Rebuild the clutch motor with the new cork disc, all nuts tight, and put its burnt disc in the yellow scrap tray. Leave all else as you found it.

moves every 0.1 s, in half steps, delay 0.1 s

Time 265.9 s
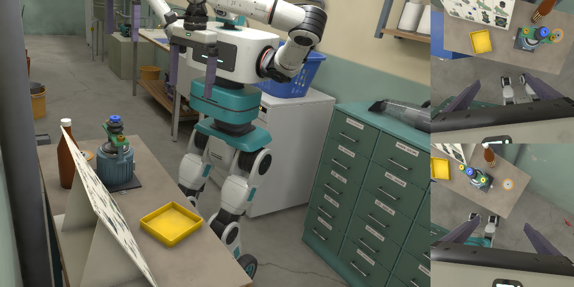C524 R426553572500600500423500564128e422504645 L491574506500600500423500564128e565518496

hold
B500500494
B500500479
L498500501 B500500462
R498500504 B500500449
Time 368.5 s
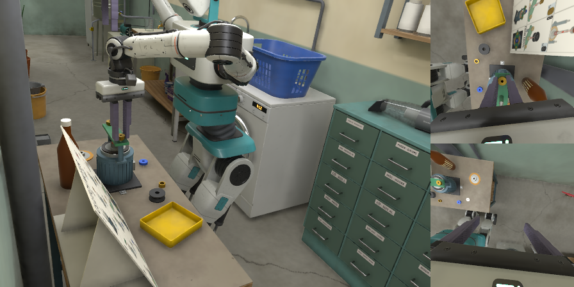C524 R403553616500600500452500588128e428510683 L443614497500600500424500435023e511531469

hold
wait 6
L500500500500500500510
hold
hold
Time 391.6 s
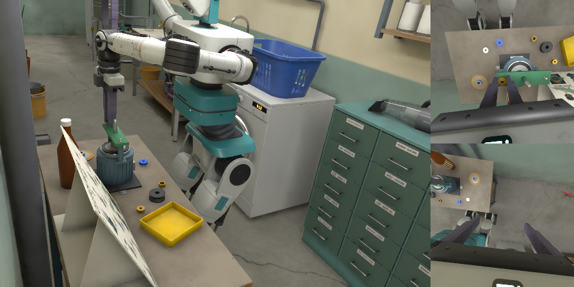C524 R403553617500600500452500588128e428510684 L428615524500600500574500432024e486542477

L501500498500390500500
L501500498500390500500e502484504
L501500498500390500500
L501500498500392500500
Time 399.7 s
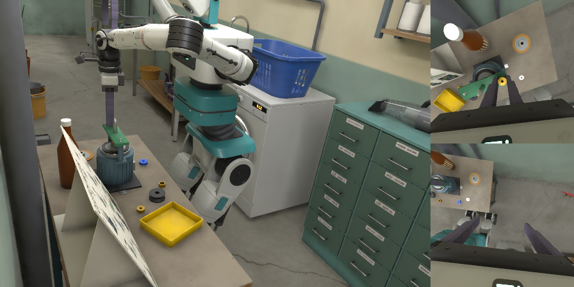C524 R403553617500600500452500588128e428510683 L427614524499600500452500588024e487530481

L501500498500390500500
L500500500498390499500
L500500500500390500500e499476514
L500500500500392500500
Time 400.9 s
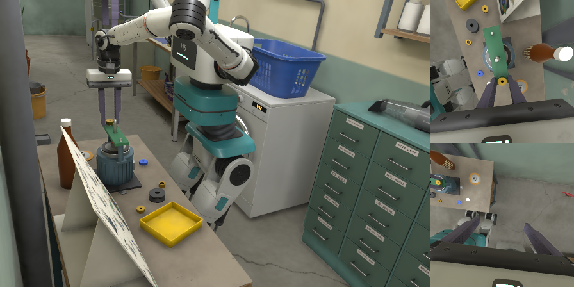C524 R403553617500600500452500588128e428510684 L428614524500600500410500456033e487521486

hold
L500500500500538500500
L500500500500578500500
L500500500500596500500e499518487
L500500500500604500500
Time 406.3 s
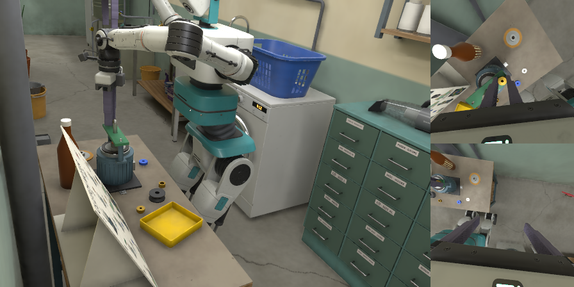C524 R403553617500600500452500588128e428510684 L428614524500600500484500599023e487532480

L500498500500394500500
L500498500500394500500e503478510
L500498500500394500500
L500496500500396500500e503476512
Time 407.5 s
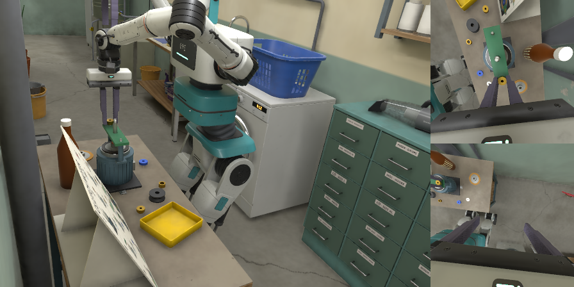C524 R403553617500600500452500588128e428510683 L428614524500600500411500455023e487521486

L500500500500500500500
hold
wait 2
L500500500500502500510
hold
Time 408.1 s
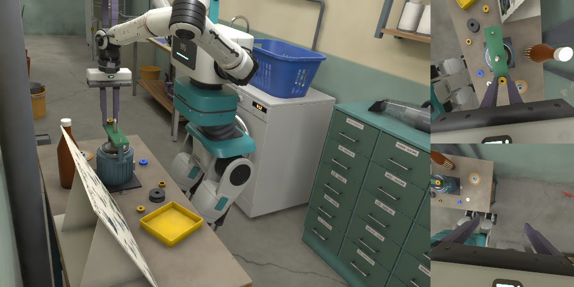C524 R403553617500600500452500588128e428510683 L428614524500600500411500455023e487521486

L500500500500500500500
hold
hold
hold
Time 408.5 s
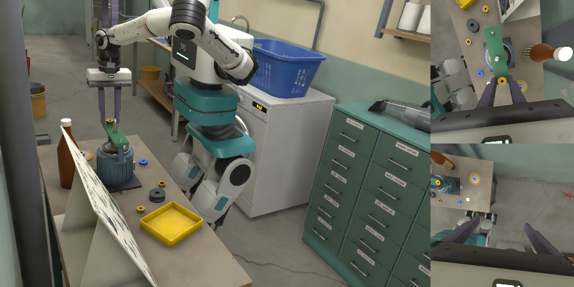C524 R403553617500600500452500588128e428510683 L427614524500600500411500455033e487521486

L500498500500514500500
L501496498500552500500
L501496498500584500500
L501500498500600500500e499520487
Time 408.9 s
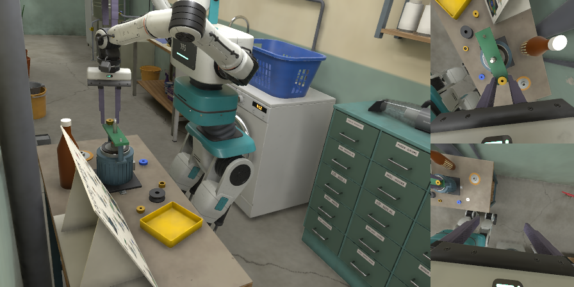C524 R403553617500600500452500588128e428510683 L428613524500600500402500480033e487523485

L500502500500606500500
L499500502500610500500
L500500500500610500500e497522490
L500500500500608500500
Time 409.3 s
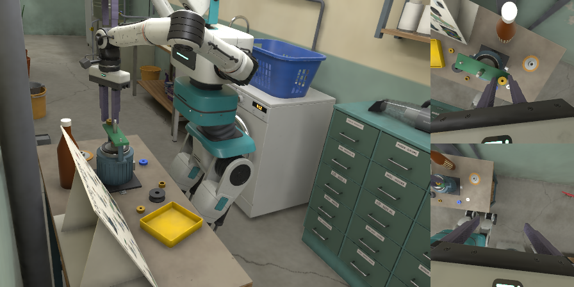C524 R403553617500600500452500588128e428510683 L428614524500600500424499565033e487529481

L500500500500608500500
L500502500500610500500e496520492
L500502500500610500500
L500500500500610500500e496516495
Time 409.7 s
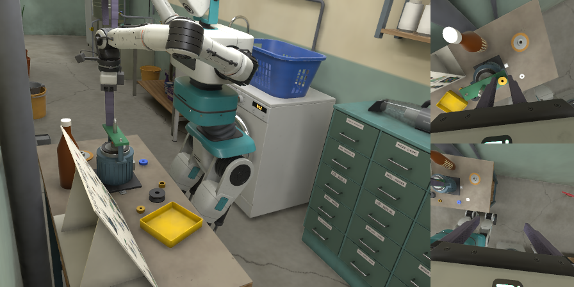C524 R403553616500600500452500588128e428510683 L427614524500600500487500599033e487533480

L500500500500610500500
L500500500500608500500
L500502500500608500500e498514496
L500500500499610502500
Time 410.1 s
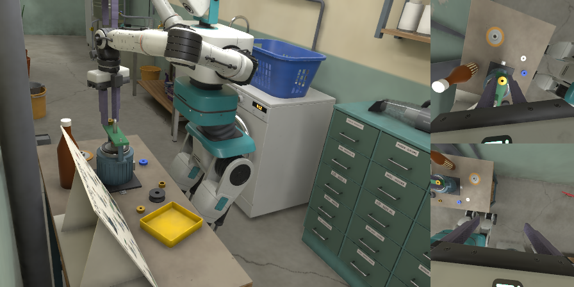C524 R403553617500600500452500588128e428510684 L428614524500600501565499576033e486537478

L502500501499610502500
L500500500500610500500e500510497
L498502499500610500500
L500500500500608500500
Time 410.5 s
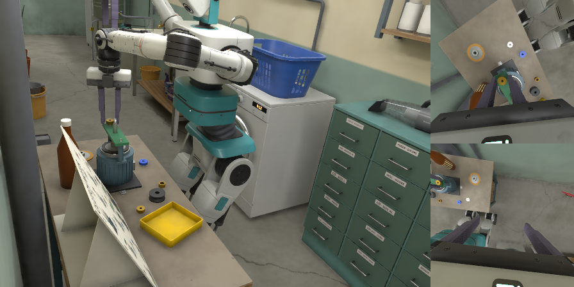C524 R403553617500600500452500588128e428510683 L427614524500600500600500492033e486541477

L502500501500608500500e501512496
L500500500500610500500
L500500500500610500500
L500502500500610500500e500510497
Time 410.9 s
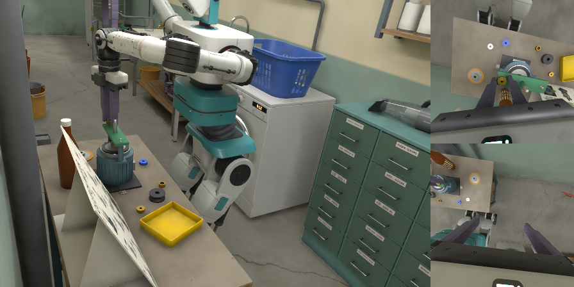C524 R403553617500600500452500588128e428510683 L428614524500600500562500421033e485544476

L500502500500610500500
L500500500500608500500
L500500500502596501467e502506497
L500500500500564500500
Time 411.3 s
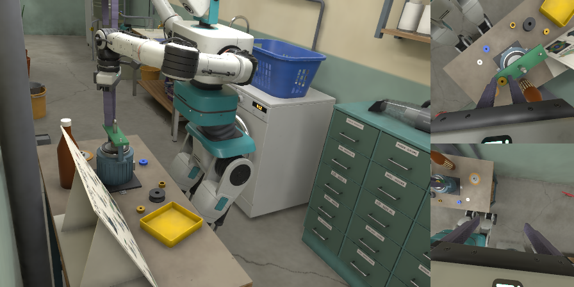C524 R403553617500600500452500588128e428510683 L428614524500600500495500400033e485546476

L500500500500534500500
L500500500500514500500
hold
hold
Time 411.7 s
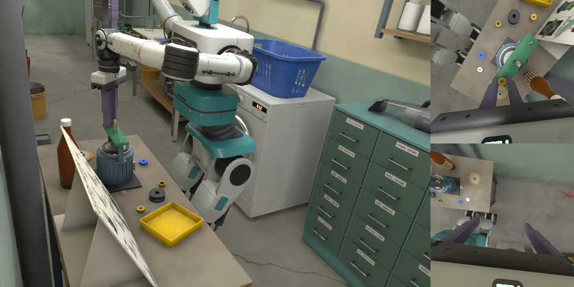C524 R403553617500600500452500588128e428510684 L428614524500600500471500404024e485546476

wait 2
L500500500500472500500
L500500500500442500500
L500500500500420500500
L500500500500404500500e500488503
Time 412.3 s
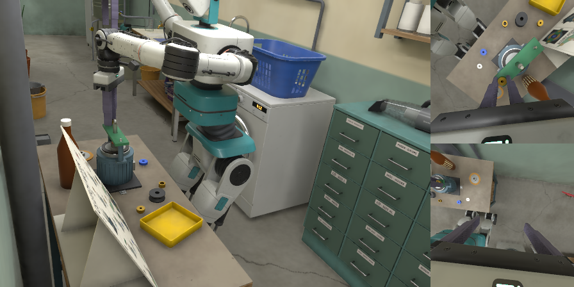C524 R403553617500600500452500588128e428510684 L428614524500600500493500400024e485546476

L498500499500396500500
L498500499500394500500e499486504
L498500499500394500500
L500500497500394500500
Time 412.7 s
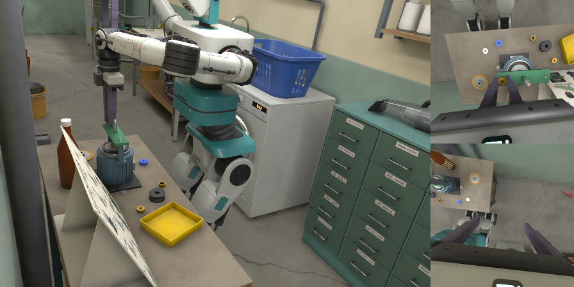C524 R404553617500600500452500588128e428510683 L428614524500600500571500430024e486543476

L500500497500394500500e502484504
L500500497500396500500
L501500498498396499500
L501500498498394499500e502482504
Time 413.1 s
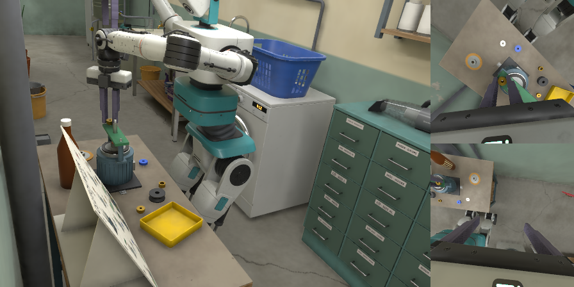C524 R403553617500600500452500588128e428510683 L428614524500600500600500492024e486541477

L501500498500394500500
L501500498500394500500
L501498498500394500500e501484506
L501498498501394498500
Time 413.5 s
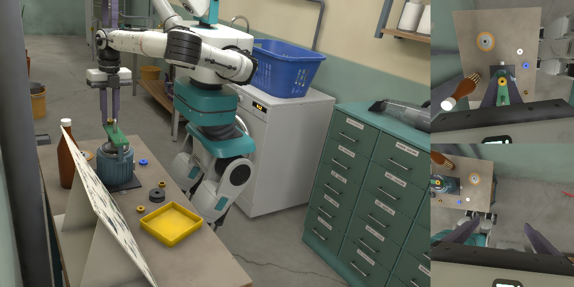C524 R403553617500600500452500588128e428510683 L427614524499600500575500566024e486538478

L501498498501394498500e502480507
L501498498500396500500
L501498498500396500500
L503498500501394498500e501480508
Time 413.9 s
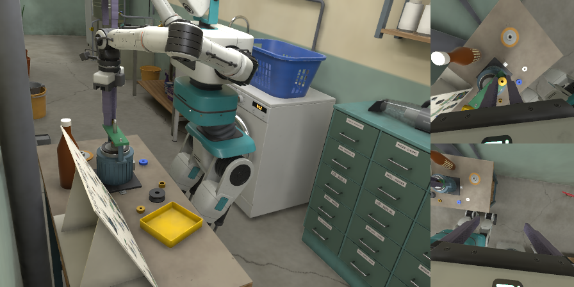C524 R403553617500600500452500588128e428510683 L427614524499600500494500600024e487533479

L503498500501394498500
L503498500500394500500
L503496500501396498500e502478511
L502496501501396498500
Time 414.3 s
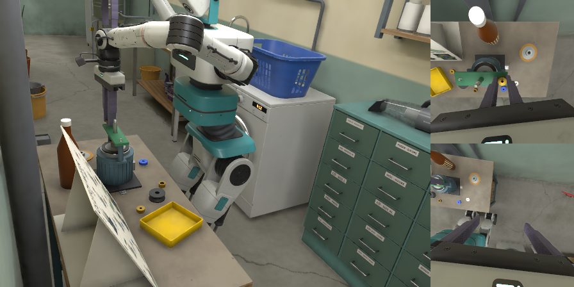C524 R403553617500600500452500588128e428510683 L427614524499600500431500572024e487530481

L502494501500394500500
L502494501500394500500e502474514
L500494500500394500500
L500494500500402500500
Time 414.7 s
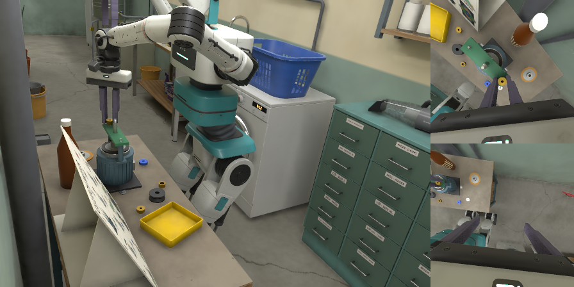C524 R403553616500600500452500588128e428510683 L428614524500600500400500501024e487525483

L500494500500440500500
L500494500500480500500e501488508
hold
L500494500500500500500
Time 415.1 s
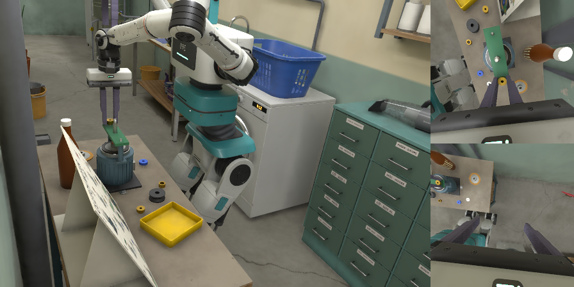C524 R403553616500600500452500588128e428510683 L428614524500600500411500455024e488522485

L500500500
hold
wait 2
L500500500500500500510
L500500500500500500509
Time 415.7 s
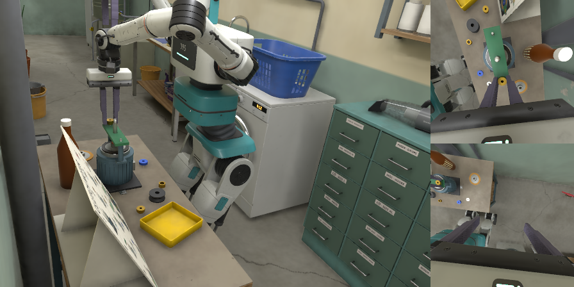C524 R403553617500600500452500588128e428510683 L428614524500600500411500455024e487522486

hold
hold
L502500501500502500500
L502498501500532500500
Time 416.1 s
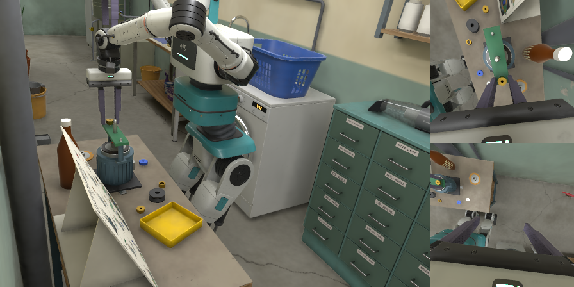C524 R403553617500600500452500588128e428510683 L427614524500600500411500455033e487522486

L500496500500570500500
L498498499500594500500e498520489
L500500500500604500500
L500500500500608500500
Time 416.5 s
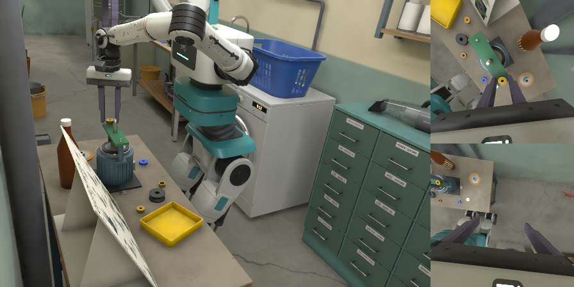C524 R403553617500600500452500588128e428510683 L427613524500600500400500509033e488526483

L501500498500610500500e497522488
L500500500500610500500
L502500501500608500500
L500502500500608500500e498518493
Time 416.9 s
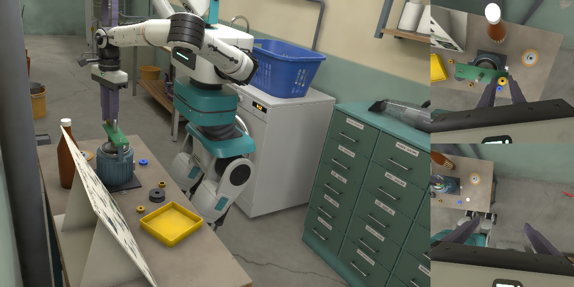C524 R403553617500600500452500588128e428510684 L428613524500600500439499580033e487532480

L498502499500610500500
L500500500500610500500
L500500500500610500500e498514496
L500500500499610502500
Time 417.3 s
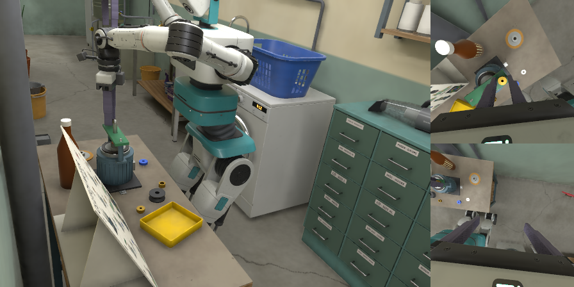C524 R403553617500600500452500588128e428510684 L428613524500600501508499600033e487535479

L502500501500608500500
L500502500500608500500e498514496
L498502499500610500500
L500500500500610500500
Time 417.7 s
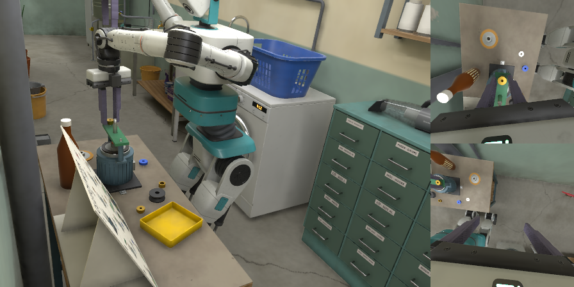C524 R403553617500600500452500588128e428510683 L428614524500600500585500553033e486539478

L500500500500608500500e498514496
L500500500500610500500
L500500500500610500500
L500502500500608500500e500512497
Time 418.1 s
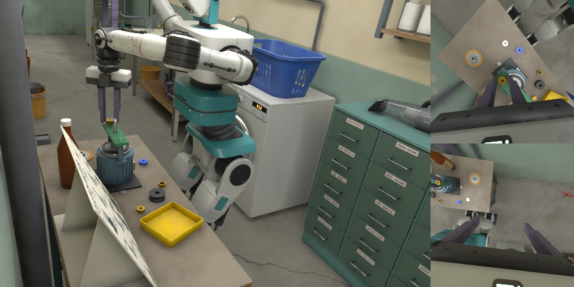C524 R403553617500600500452500588128e428510683 L428614524500600500598500482033e486542477

L500500500502610501500
L502500501502610501500e502508497
L500502500500608500500
L500500500500610500500
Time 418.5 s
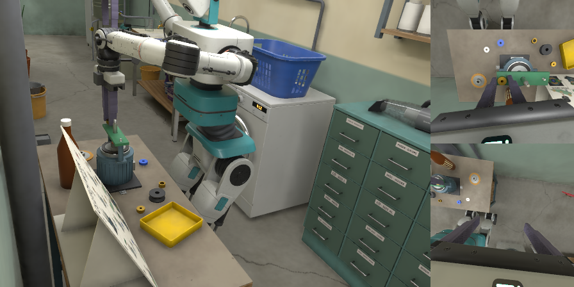C524 R403553617500600500452500588128e428510683 L428614524500600500544500410033e485545476

L500500500500608500467e500510497
L500500500500582500500
L500500500500548500500
L500500500500522500500
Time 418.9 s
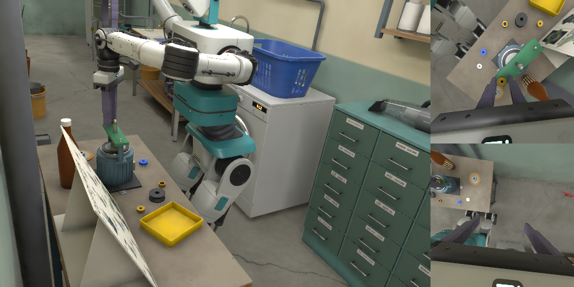C524 R403553617500600500452500588128e428510683 L428614524500600500477500403033e485547476

hold
hold
hold
hold
L500500500500472500500
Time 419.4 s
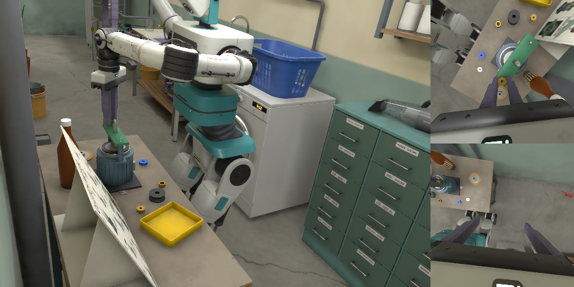C524 R403553617500600500452500588128e428510683 L428614524500600500472500404023e485547476

L500500500500442500500e503492500
L500500500500420500500
L498500499500404500500
L498500499500396500500e504484501
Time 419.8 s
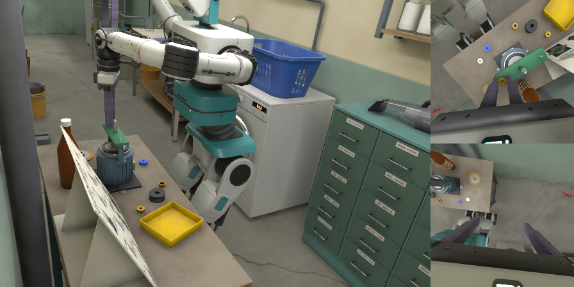C524 R403553617500600500452500588128e428510683 L428614524500600500519500402023e485546476

L498500499499394502500
L498500499500394500500
L500500497500394500500e500490503
L500500497500394500500
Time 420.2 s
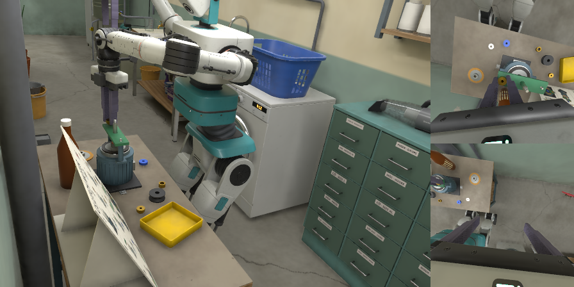C524 R403553617500600500452500588128e428510683 L428614524500600501589500454023e486543477

L500500497498396499500e502484504
L500500497498396499500
L501500498498394499500
L501500498498394499500e501482506
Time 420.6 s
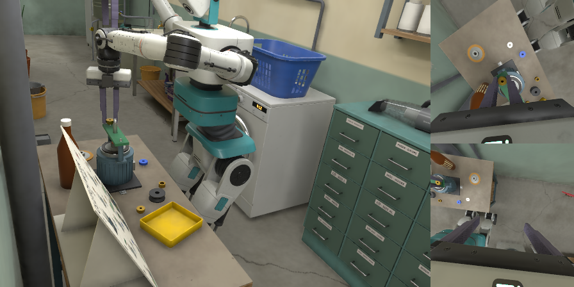C524 R403553617500600500452500588128e428510683 L427614524500600501598500522023e486541477

L501500498498394499500
L501500498498394499500
L501500498498396499500e501482506
L501500498498396499500
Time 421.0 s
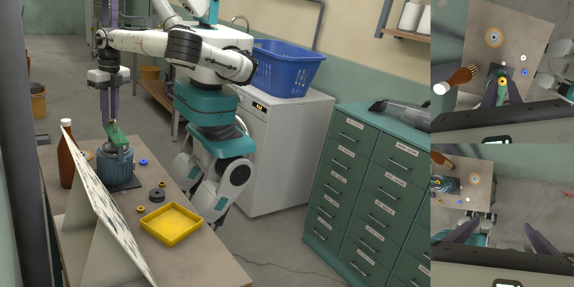C524 R403553617500600500452500588128e428510683 L427614524499600500543500590023e487537478

L501500498501394498500e501478508
L501500498501394498500
L500500500498394499500
L500500500498396499500e500480510
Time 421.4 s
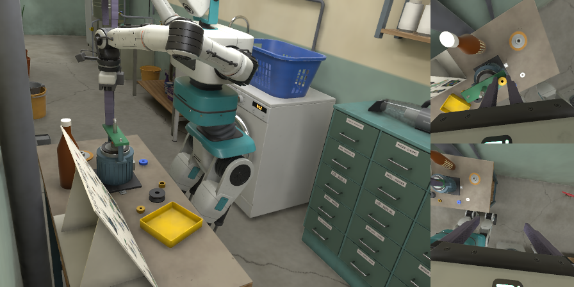C524 R403553617500600500452500588128e428510683 L427614524500600500464500593023e487533480

L500498500500396500500
L500498500500394500500
L502498501500394500500e503476510
L500496500500396500500
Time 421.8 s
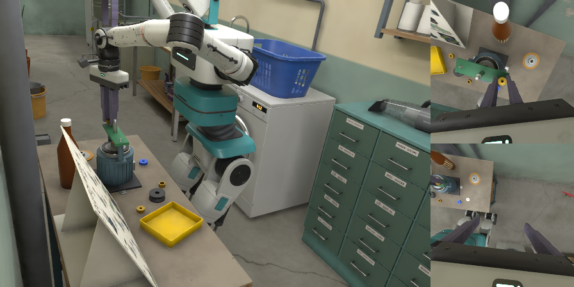C524 R403553616500600500452500588128e428510683 L428613524500600500408500539023e487528482

L500496500500396500500
L500500500500394500500e504476515
L500500500500402500500
L500498500500440500500
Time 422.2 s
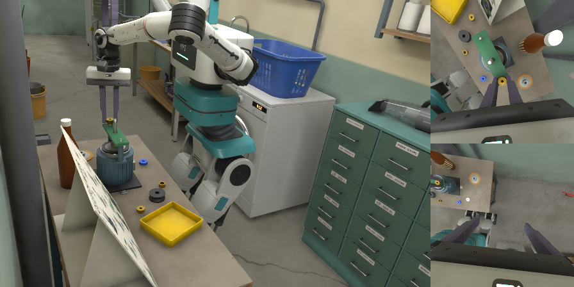C524 R403553617500600500452500588128e428510683 L428613524500600500407500463023e487523485

hold
L500500500500496500500
hold
hold
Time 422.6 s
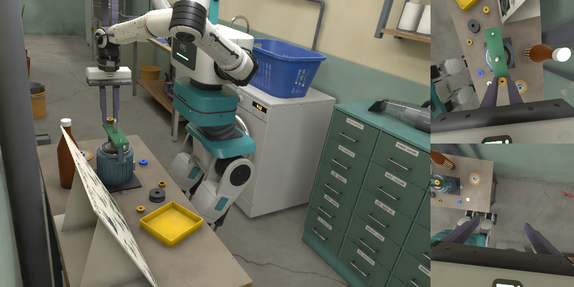C524 R403553617500600500452500588128e428510683 L428613524500600500411500455023e488522485

L500490500
L500480503500502500500
L501470508500510500500
L504466518500520500500
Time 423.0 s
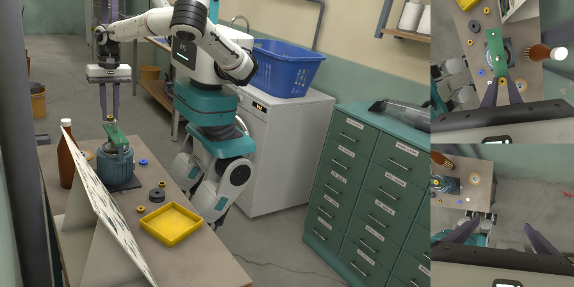C524 R403553617500600500452500588128e428510683 L428610525500600500410501456023e488522485

L506480526500528500500
L508502533500534500500e490496510
L507514535500536500500
L505516534500536500500
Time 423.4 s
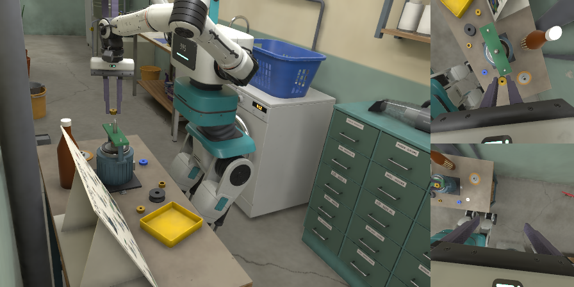C524 R403553617500600500452500588128e428510683 L429608532500600500402500481023e487520488

L506518532500536500500
L506520532502536501500
L506520529502536501500
L506520529500536500500
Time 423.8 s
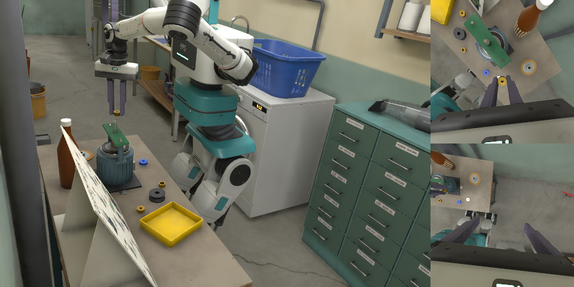C524 R403553617500600500452500588128e428510683 L431612539500600500400500509023e483523489

L504522528500536500500
L506524526500536500500e482510511
L506524526500536500500
L506526526500536500500
